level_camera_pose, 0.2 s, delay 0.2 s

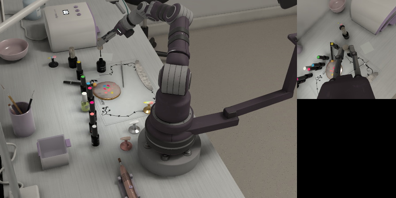R -128 708 1127, -71 68 18, 27 3 96, 17. Camera 831, 2 65 76, 100 -3 0
R468677532429568518527503596017

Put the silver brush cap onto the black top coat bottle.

R468680532429568518527503596000
